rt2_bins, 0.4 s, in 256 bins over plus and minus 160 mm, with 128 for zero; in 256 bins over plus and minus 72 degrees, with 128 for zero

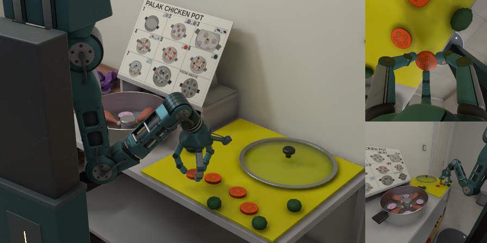R 306 -202 72, 0 0 -100, -96 28 0, 46, tips 0 -31 152, 27 16 152, -27 16 152. Base. Camera -947 -932 978, 76 47 -46, 53 -85 1

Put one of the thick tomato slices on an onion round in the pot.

0 151 198 144 130 129 163 201 128 128 128 128 128 128 128 128 128 128 128 128
